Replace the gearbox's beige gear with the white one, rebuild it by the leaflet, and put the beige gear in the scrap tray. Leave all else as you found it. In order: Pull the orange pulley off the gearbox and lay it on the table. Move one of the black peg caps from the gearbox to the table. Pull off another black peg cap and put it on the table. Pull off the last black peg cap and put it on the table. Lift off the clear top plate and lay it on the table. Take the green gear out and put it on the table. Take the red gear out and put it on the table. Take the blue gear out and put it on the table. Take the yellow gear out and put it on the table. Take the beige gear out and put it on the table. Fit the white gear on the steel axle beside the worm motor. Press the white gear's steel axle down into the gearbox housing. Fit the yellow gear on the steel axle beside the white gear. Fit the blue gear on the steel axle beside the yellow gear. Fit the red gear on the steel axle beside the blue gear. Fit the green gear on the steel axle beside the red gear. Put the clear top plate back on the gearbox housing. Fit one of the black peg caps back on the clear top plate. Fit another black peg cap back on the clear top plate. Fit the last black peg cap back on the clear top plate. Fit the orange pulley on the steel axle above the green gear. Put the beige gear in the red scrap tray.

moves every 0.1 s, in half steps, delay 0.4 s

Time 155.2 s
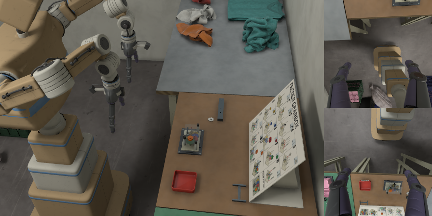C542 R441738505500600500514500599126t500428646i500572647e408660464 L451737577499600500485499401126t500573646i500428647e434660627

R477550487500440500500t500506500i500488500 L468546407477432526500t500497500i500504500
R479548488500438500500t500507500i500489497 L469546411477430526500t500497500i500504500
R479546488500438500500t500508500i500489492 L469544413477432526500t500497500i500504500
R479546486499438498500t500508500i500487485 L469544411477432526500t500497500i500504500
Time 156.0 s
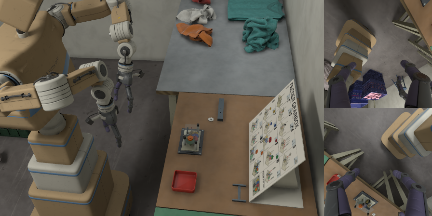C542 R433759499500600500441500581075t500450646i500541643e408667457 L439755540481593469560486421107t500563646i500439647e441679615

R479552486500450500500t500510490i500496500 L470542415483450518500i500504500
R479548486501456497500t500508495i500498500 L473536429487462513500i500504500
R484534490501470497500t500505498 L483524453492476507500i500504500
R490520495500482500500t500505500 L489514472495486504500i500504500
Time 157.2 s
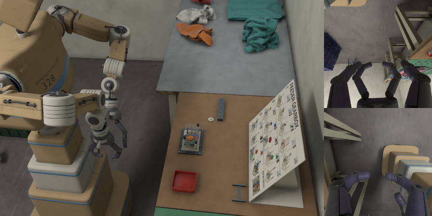C542 R425781493500600500401500516030t500476630i500523631e410679452 L428774504493577437599500489093t500563646i500453647e437711602

Li500505500
Li500505500
Li500505500
Li500505500
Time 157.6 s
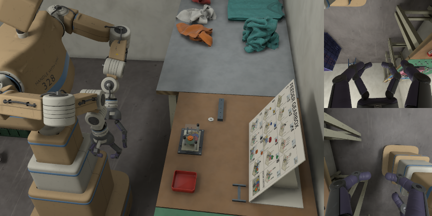C542 R425781493500600500401500517029t500477630i500523631e410679452 L427774504493577437599500489087t500563646i500459647e437711602

Li500505500
Li500505500 B502499502
Li500505500 B506498507
R498498501 Li500506500 B513495515
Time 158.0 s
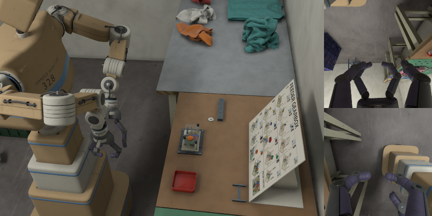C542 R425781493500600500401500517029t500477630i500523631e410678452 L427774504493577437599500489082t500564646i500465647e437710602

Li500506500 B520493524
Li500506500 B526491531
Li500506500 B532489537
Li500506500 B537487543
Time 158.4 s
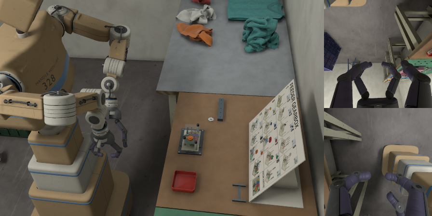C542 R426781493500600500401500516029t500477630i500523631e412678452 L428773504494577437599500490076t500564646i500471647e438710603

Li500506500 B541486548
Li500506500 B544486551
Li500506500 B546485552
Li500506500 B547485553
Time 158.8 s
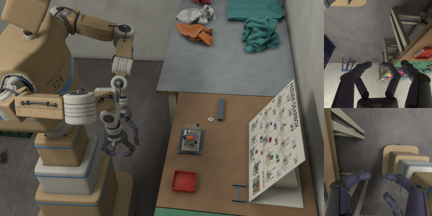C542 R440781494500600500400500508029t500477630i500523631e429678452 L442774506499577436600500498069t500564646i500478647e443710604

Li500506500 B546485553
Li500506500 B545486552
Li500506500 B543486550
Li500506500 B539487546
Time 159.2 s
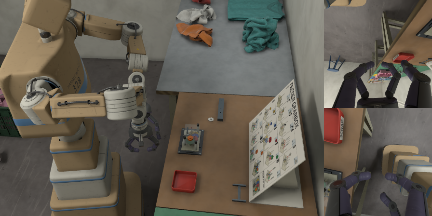C542 R465781499500600500400500494029t500477630i500523631e460678456 L465774511508577437599500512062t500564646i500485647e452710609

Lt500486500i500505498 B535488541
Li500503500 B530490535
Lt500488500i500501500 B524492528
Lt500492499 B518494521
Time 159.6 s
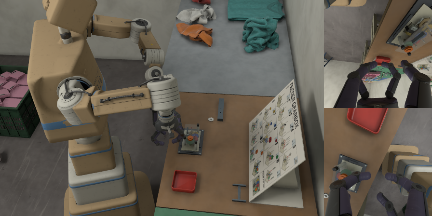C542 R489781508500600500402500479029t500477630i500523631e490678465 L487774520517577439596500527055t500564646i500492647e460710615

Lt500494500 B511496513
Lt500495500
Lt500495500
Lt500495500
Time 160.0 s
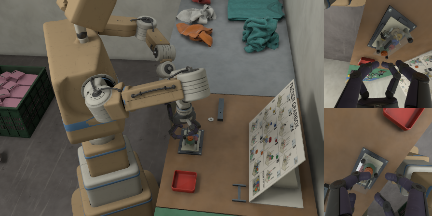C542 R505781516499600500405500469029t500477630i500523631e511678474 L502774528523577441593500536037t500550646i500496647e465710619

Lt500495500
Lt500495500
L498498501t500495500
Lt500495500
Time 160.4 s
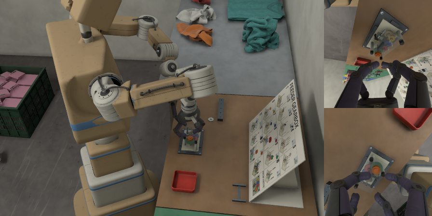C542 R508781518500600500406500467029t500477630i500523631e515678476 L505773530525577441592500539030t500543646i500496647e466710620

Lt500495500
Lt500495500
Lt500495500
Lt500495500
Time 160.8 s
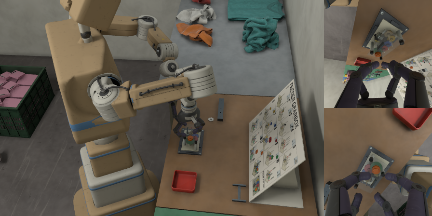C542 R508781518500600500406500467029t500477630i500523631e515678476 L505774530525577441592500539024t500536646i500496647e466710620

Lt500494500
Lt500494500
Lt500494500
Lt500494500
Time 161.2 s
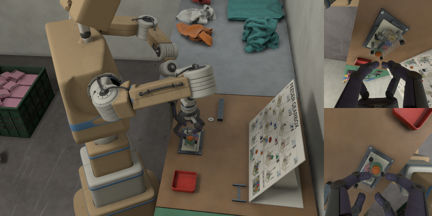C542 R508781518500600500406500467029t500477630i500523631e515678476 L505774530525577441592500539017t500530646i500496647e466710620

Lt500494500
Lt500494500
Lt500494500
R499502504 L499504498t500494500
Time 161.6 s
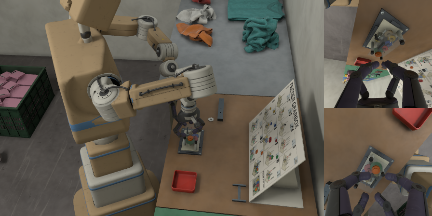C542 R508781518500600500406500467029t500477630i500523631e515678476 L505774530525577441592500539010t500523646i500496647e466710620

R501510508 L504516494t500494500
R503518510 L507530489t500494500
R502524506499498498500 L511538488t500494500
R499526503 L507538489497498499500t500497499i500503499
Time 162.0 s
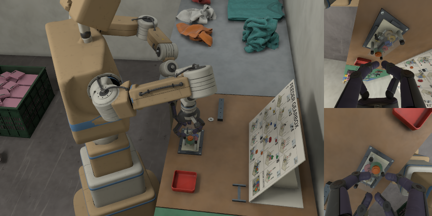C542 R508781518500600500406500467029t500477630i500523631e515678476 L505774530525577441592500539002t500515646i500496647e466710620

R496524501 L503532495t500496498i500506497
R496518501 L498524501
R496510501 L498516501500500500500t500496498i500506497
R498504501 L498508501
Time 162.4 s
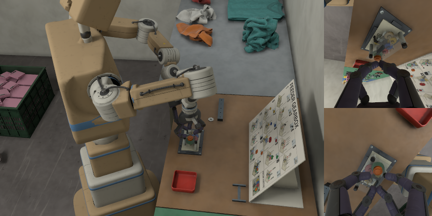C542 R509785520500600500406500466029t500477630i500523631e516681478 L507779528524577441592500538000t500509647i500495647e466714617

L496504501
Lt500493497i500512495
Rt500499500i500499500 Lt500489495i500517491
Rt500502499i500495499
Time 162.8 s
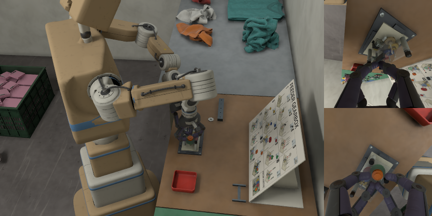C542 R509789520500600500406500466029t500477630i500523630e516685479 L508785527525576441592500539000t500508646i500495647e465717616

Rt500504498i500491497 L496508501
Rt500506498i500490496 L496512501i500516492
Rt500503500i500496499 L495518504
Rt500499502i500503502 L495524504
hold
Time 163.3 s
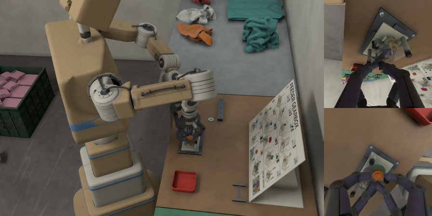C542 R509789520500600500406500466027t500478629i500521629e516685479 L508785527525576440592500539000t500507646i500496646e465718616

hold
Rt500500501i500500501 L494524502
Rt500505499i500493498 L494528502
Rt500511495i500483492 L494530502
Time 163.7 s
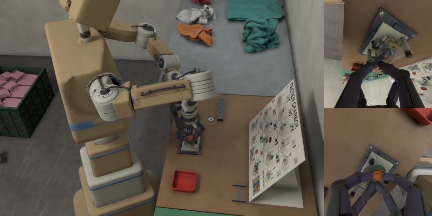C542 R509789520500600500406500466019t500481629i500517629e516685479 L508785526526575440592500539000t500507645i500496646e464718616

Rt500516490i500476484
Rt500516490i500475483
Rt500516492i500476486
Rt500513494i500480489
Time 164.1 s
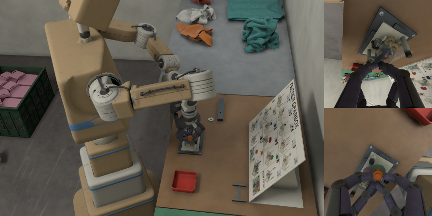C542 R509789520500600500406500466018t500482629i500517629e516685479 L508785526526575439592500539000t500507645i500496646e464718616

Rt500514492i500477486
Rt500516490i500475483
Rt500517489i500474482
R497496499
R497490499
R497486499
R497484499
R497486499t500514492i500478487
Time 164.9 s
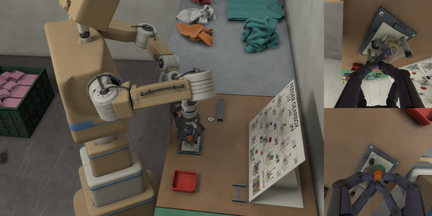C542 R509789520500600500406500466016t500483629i500516629e516685479 L508785526526575439592499539000t500507645i500496646e464718616

R500486500t500510495i500483491
R500482500t500509495i500485492 L495530504
R499484498t500510496i500486493
R500482500t500507497i500490495
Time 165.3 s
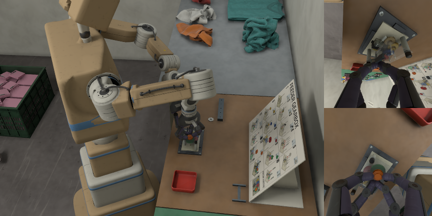C542 R509787520500600500406500466016t500483629i500516630e516684478 L508785526526575439592500539000t500507645i500496646e464718616

R499484498t500504498i500494497
R499486498t500503498i500496497
R499486498
hold
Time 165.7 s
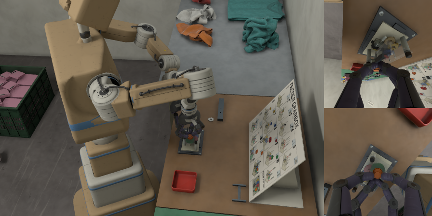C542 R509785520500600500406500466014t500484630i500514630e516682478 L508785526526575439592500539000t500507645i500496646e464718616

hold
hold
hold
R497498499
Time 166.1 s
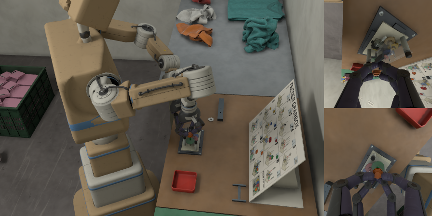C542 R509782520500600500406500466014t500484630i500515630e515680477 L508785526526575439592500539000t500507645i500496646e464718616

R499498498
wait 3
R501482496500502500500 L495514504
R504468488500504500500 L495498504502500506500t500494498i500510495
R510474473500508500500 L497484503487498517500t500499500i500501499
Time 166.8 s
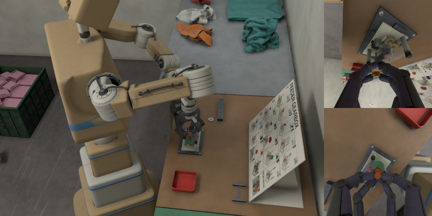C542 R509782520500600500406500466014t500484630i500515630e515680477 L508785526526575439592500539000t500507645i500496646e464718616

R519492454500514500500 L499472503469496527500t500498501i500500501
R532514431500522500500 L505476503465496528500t500497499i500506498
R544532408500532500500 L511486503470498523500t500493496i500513494
R550542395500538500500e492554397 L508494499483500512500t500489494i500518491
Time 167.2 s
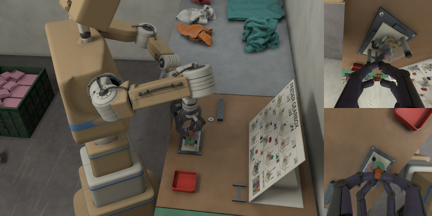C542 R510778518500600500405500468014t500484630i500515630e515678475 L508785527524576439592502539000t500507646i500495646e465718616

R554544390500540500500e483556398 L502498499493500504500
R550540395497538499500i500495498e480548414
R542536410497532499500e479544437 Lt500492497i500513494
R531538433497524499500 Lt500498499i500504498
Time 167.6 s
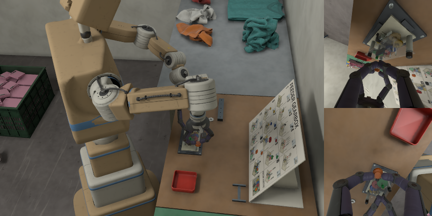C542 R518782503500600500401500485014t500484630i500515630e515680462 L510781527513564424589527538000t500507646i500495646e463721619

R521542455499516498500
R512538477499508498500 Lt500498499
R504530492
R498514501 Li500504498
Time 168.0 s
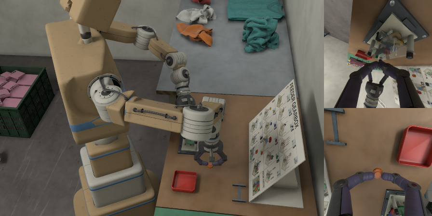C542 R528791482499600500401499510014t500484630i500515630e510690443 L510781526513563423588528538000t500507646i500496646e463722619

hold
R496498501
hold
Lt500498498
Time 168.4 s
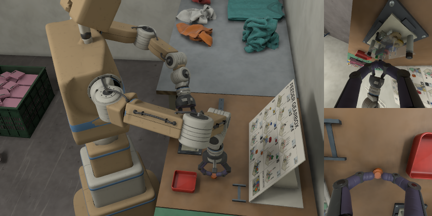C542 R530799478500600500401500515014t500484630i500515630e509695441 L510781526513563423588528538000t500508646i500495647e463722619

hold
R497496503
R497494505 Lt500498499
hold
R496496501
hold
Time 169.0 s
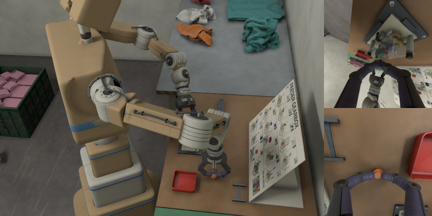C542 R530799478500600500401500515014t500484630i500515630e509696441 L510781526513563423588528538000t500509645i500495646e463722619

L496496501
R498498501
R498502501
R496506501
R496508501
